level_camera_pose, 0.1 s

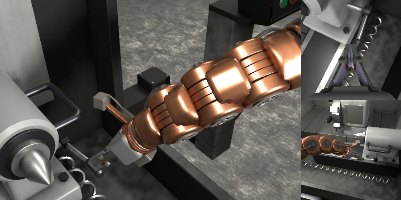R -111 546 464, -67 73 17, 36 12 92, 0. Camera 1520, -1 64 77, 100 1 0
R472636366433573517536512592000

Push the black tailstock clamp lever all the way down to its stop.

R472636366434573517537511592001
